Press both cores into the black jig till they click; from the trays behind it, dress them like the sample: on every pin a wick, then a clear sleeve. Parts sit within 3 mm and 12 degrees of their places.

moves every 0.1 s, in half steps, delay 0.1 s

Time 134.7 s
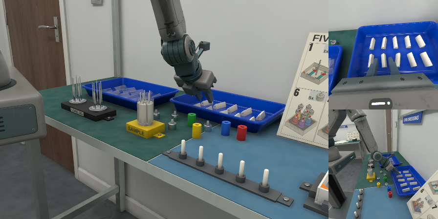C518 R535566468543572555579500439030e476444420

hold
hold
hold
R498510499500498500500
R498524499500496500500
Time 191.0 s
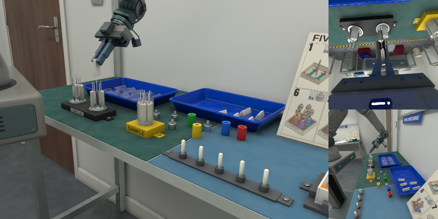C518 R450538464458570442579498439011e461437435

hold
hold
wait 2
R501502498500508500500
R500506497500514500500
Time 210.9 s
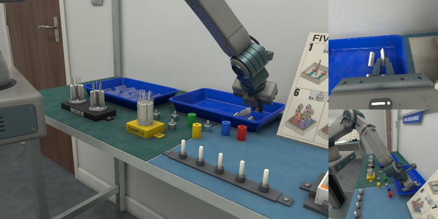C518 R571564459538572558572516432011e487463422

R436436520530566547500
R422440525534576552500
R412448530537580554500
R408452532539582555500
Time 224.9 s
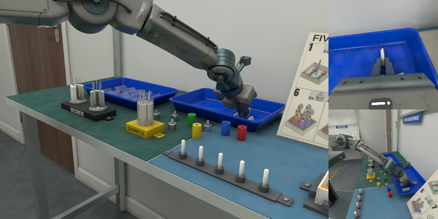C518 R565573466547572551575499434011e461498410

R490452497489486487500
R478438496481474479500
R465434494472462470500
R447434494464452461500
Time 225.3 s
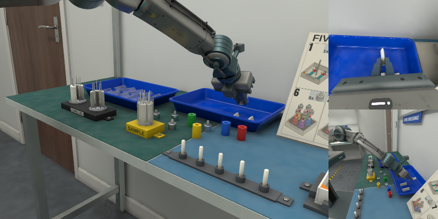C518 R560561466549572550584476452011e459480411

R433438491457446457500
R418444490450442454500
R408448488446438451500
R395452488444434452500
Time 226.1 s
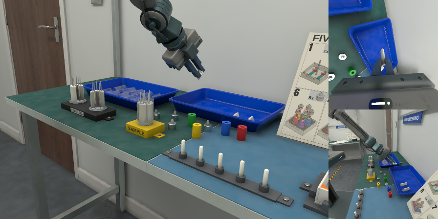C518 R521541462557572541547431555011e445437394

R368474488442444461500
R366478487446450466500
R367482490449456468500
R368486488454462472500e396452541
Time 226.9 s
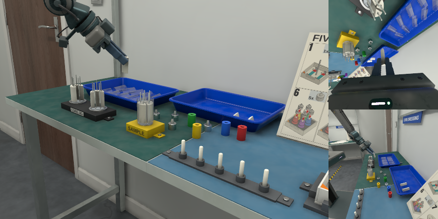C518 R466534458565570529479480596011e405415408

R403508491475488490500
R427514494483492493500
R452516495487496493500
R474516498
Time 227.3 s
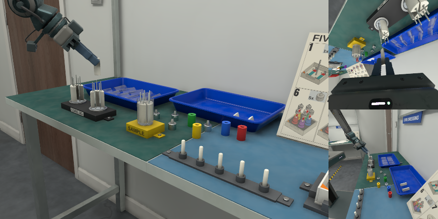C518 R450536457568569523472495596011e397415412

R487512501
R496506499500500500500
hold
hold
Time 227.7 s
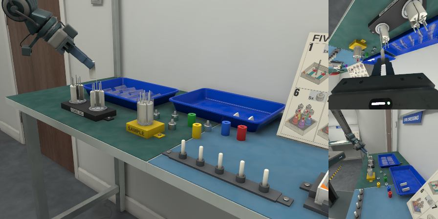C518 R449538457569569523472496596011e396416414

R502500501
hold
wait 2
R501504498497502500500
R503510500496504499500
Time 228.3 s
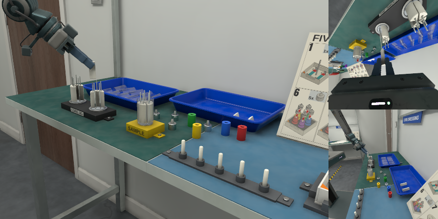C518 R449538457569569522472497596011e396416414

R503514500
R501516498497502500500
R501514498
R500512500
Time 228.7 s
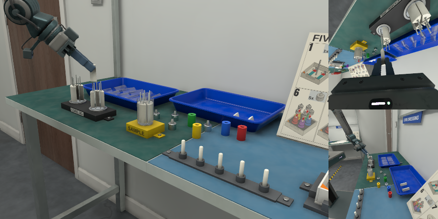C518 R449541457569570519474499597011e397418418

R500514500
R501518498
R501528498
R500534500
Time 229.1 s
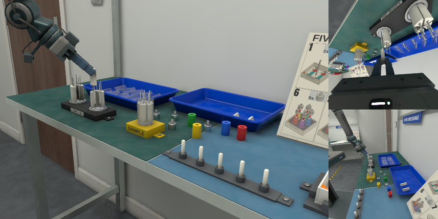C518 R449544457569570519474499597011e399421421

R500528500
R500516500
hold
R501502498
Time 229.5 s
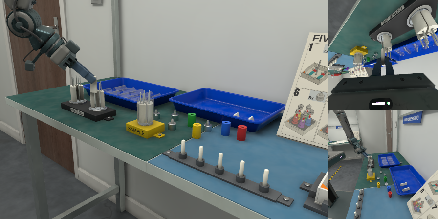C518 R449549457569570519474499597011e401424424

hold
hold
R501500498500500500503
hold
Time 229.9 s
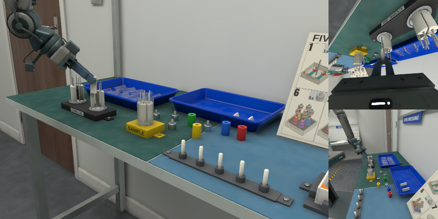C518 R449549457569570519474499597014e401424424

R500500500500500500503
hold
R500500500500500500506
hold
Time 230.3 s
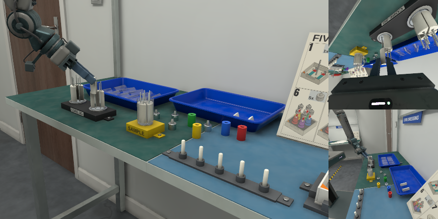C518 R449549457569570519474499597023e401424424

R500498500
R500486500
R502474501503502500500
R509466501510508503500
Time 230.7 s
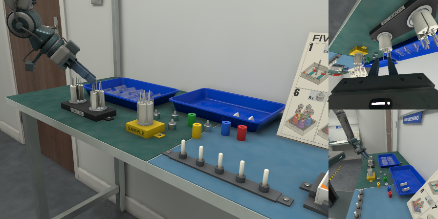C518 R449548457569570519474499597023e400422422

R521468508521516508500
R548476515535526516500
R574484521549536521507
R598490524559546528500
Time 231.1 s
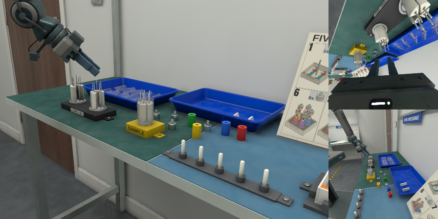C518 R456542459567571523489479597023e405419415

R610496525564550531500
R618500521563550533500
R620504515561550535500
R625506509560550536500
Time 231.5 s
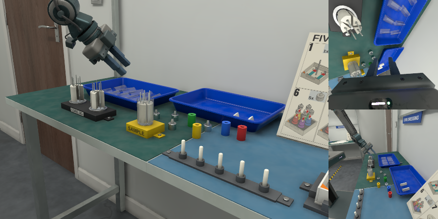C518 R479541463561572532529442576030e422423407

R627510505559550538500
R632514499558550542500
R635518491557552544500
R638522484556552545500
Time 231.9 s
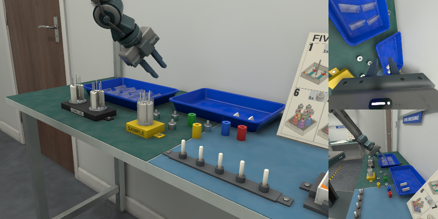C518 R505544463554573541567433531030e443434393

R637526481555552547500
R635534474552552550500
R627540471550550551500
R615548470545546547500
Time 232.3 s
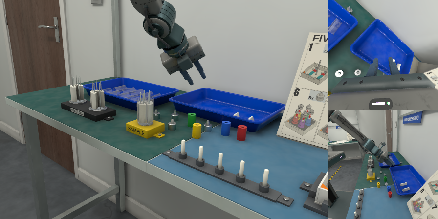C518 R533550458546573550588458479030e457451386

R600554471538542543500
R574558477529534536500
R548556485523526526500
R525548493514516515500
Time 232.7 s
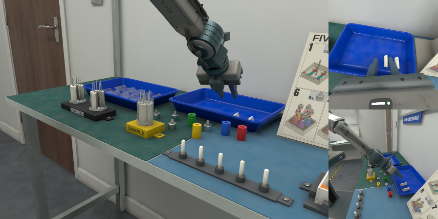C518 R551561452540573556585493448030e463468390

R511536495507508507500
R502518501
hold
hold
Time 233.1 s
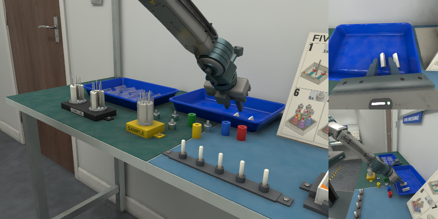C518 R554567452539572557582500443030e465473390

hold
R500500500
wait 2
R500510500500498500500
R500522500500496500500
R500532500
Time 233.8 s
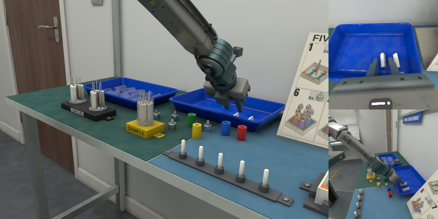C518 R553568452539572558583500444030e465475390

R500534500500498500492
R498530499
R500522500
R500514500
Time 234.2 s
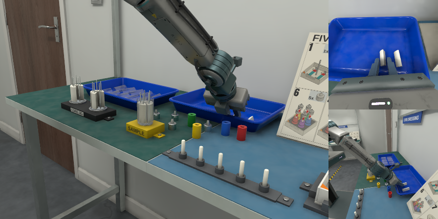C518 R553575452538572558584500445022e467480390

hold
hold
R500502500500500500488
R500500500
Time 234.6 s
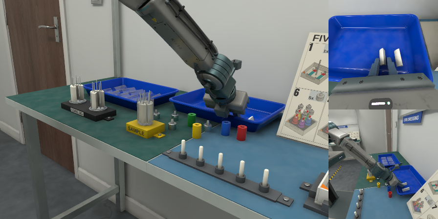C518 R553575452538572558584499445022e467480389

hold
hold
hold
hold
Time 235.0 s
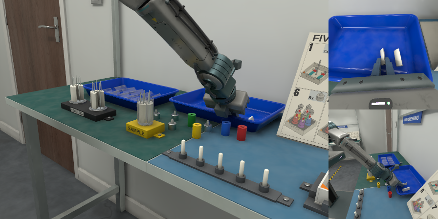C518 R553575452538572558584499445012e467480389

hold
hold
R500494500
R498484499500498500500
R496466499498494496500
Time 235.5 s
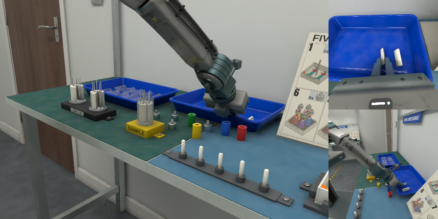C518 R553574452538572558584500446011e466479389

R488450499494486491500
R474434501488472482500
R458424500481456472500
R438422500477442461500
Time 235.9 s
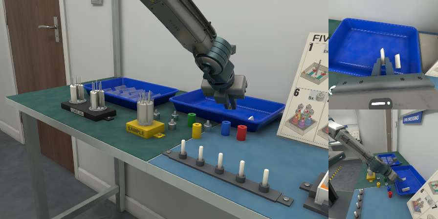C518 R548562452536572559592485463011e464467386

R421428500474432454500
R410436502475424450500
R403444501474420447500
R399454503475418442500
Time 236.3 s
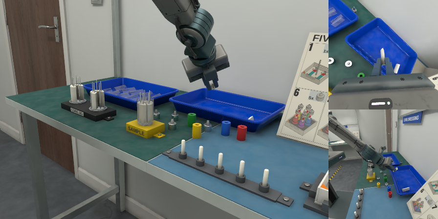C518 R528547452529572563581447524011e458451375

R395460505478418442500
R392466506479418443500
R392470506481418442500
R391474508482418440500
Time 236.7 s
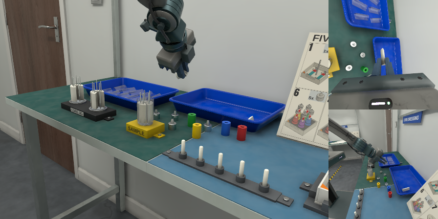C518 R509541453522572566535431563011e453443362

R391478508485420439500
R390480509486420441500
R390484509489420440500
R390488509492420440500
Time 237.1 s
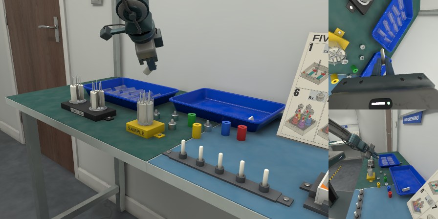C518 R484536456513571569457441568011e449439354

R391490508493420438500
R395494505495424439500
R402498506497428443500
R415504505499436450500
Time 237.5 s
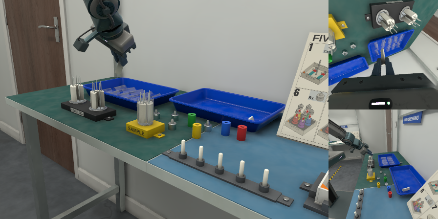C518 R463536457505570571410473533011e446437351

R430508504500444456500
R450512504500456466500
R467514501500470476500
R483514500501484486500
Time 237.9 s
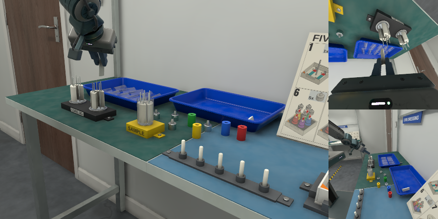C518 R454538458501570572400494507011e446437351

R493510500500492493500
hold
hold
R500500500500500500500
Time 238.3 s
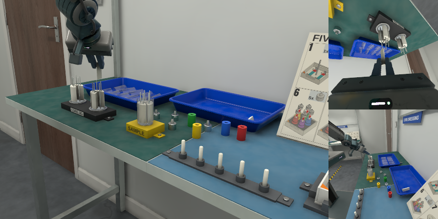C518 R453539458500570572400497503011e447437352

R500500500
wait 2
R500494500
R499486502
R493480507
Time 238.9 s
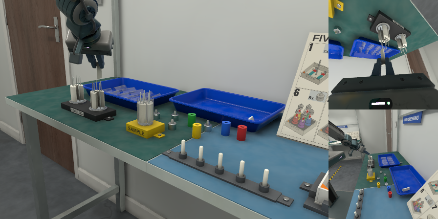C518 R453538458500570572400497503011e446437352

R481478516
R462480532500498500500
R443486548
R429498560500498500500
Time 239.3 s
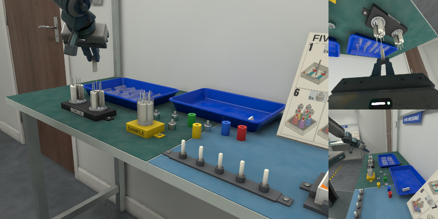C518 R446534464500570572400497503011e443431359

R425508562500498500500
R439516550
R458520534
R477520518
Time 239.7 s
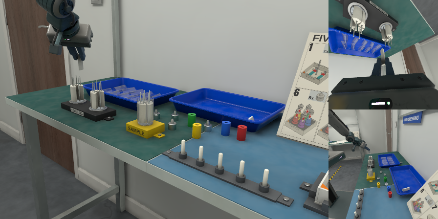C518 R433537475499569572400497502011e440428376

R490516507
hold
R500502500
hold
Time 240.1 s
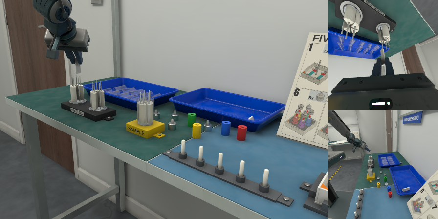C518 R432539475499569572400497502011e441429379

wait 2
R500504500498498499500
R500510500
R500514500498500499500
R500516500
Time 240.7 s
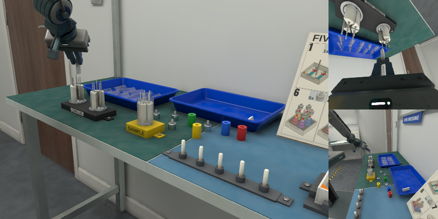C518 R432540476499570571400498501011e441430380

R498514499
R498512499
R501514498
R500518500
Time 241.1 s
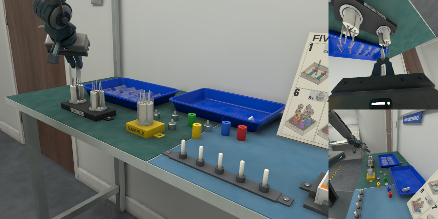C518 R432543475499570571400498501011e443431382

R502528501
R500534500
R500528500
R500516500
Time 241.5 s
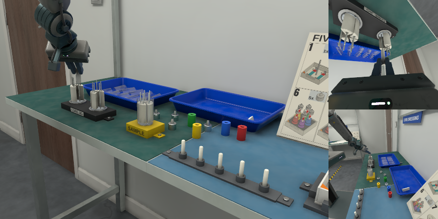C518 R432549476499570571400498501011e446436385

R501508498
hold
hold
R501502498498500499503
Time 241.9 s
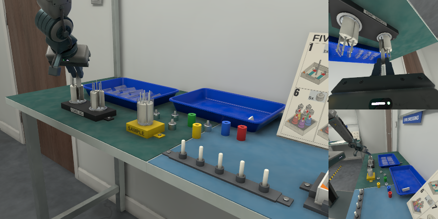C518 R432550476499570571400498501011e447437385

hold
R500500500500500500503
hold
R500500500500500500506
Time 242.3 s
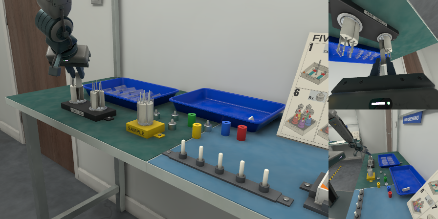C518 R432550475499570571400498501017e447437385

hold
R500496500
R501484498
R501472498498498499500
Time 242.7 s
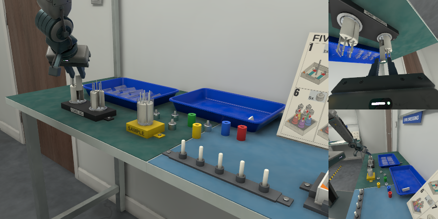C518 R432549475499570571400498501023e446436385

R506468495491488489500
R514472491480472476539
R526482482467452461500
R536490474455436453500
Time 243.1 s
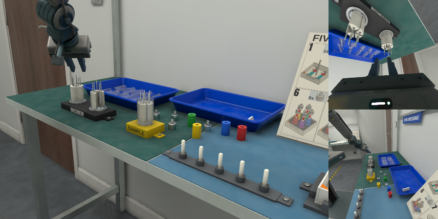C518 R434544474499577564401509487050e436426386

R542496469450424454500
R545500466448416460500
R549508464447414467500e506512526
R546512464450416474500
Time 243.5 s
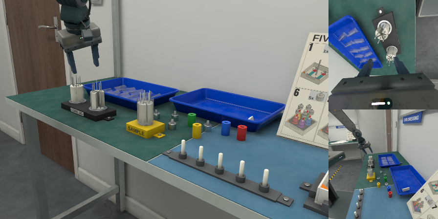C518 R443543467498595532430522432062e431423391

R534516473457426484500
R528518478465438490500
R518522486478460496500
R507520493488478499500
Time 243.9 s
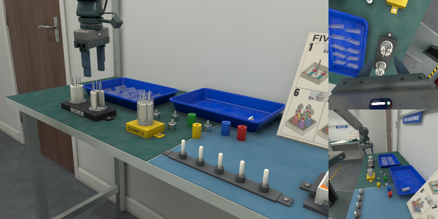C518 R450546462500600503474503404062e436430396

R501514498496492499500
hold
hold
hold
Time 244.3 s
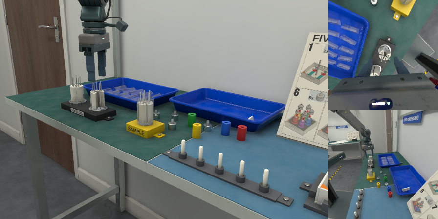C518 R451549461500600500479500402062e437431397

hold
R498510499498498499500
R498522499498494499500
R498538499
R500550500
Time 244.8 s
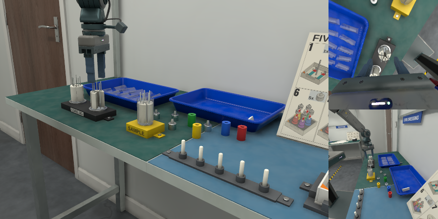C518 R450553461501600499482499402062e439433399

R500548500
R500536500
R499520502
R500512503500498500500
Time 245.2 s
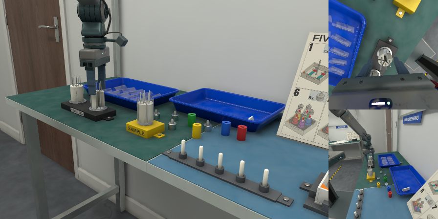C518 R450560461500600499482499402062e441437403

R499504504500488500500
R498500503500478500500
R494498501500474500500
R494500501500472500500
